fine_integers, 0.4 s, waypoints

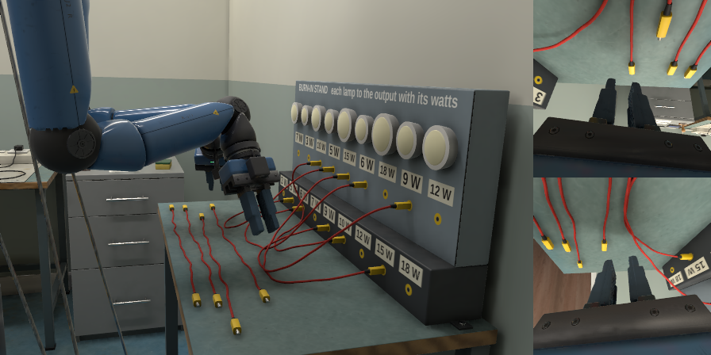R 411 -164 102, 17 -55 -81, 95 30 0, 21. L 403 271 81, 16 56 -81, -96 28 0, 21. Base. Camera 186 -963 361, 27 94 -20, 96 -27 3
41121,-16436,10178,15404,20948,-4926,2083,40328,27061,8130,-15641,20731,5019,2083,0,0,0

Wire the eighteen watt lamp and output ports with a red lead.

39334,-21356,5108,18695,18569,-5998,2083,39818,29320,5097,-18480,18716,6061,2083,0,1,0
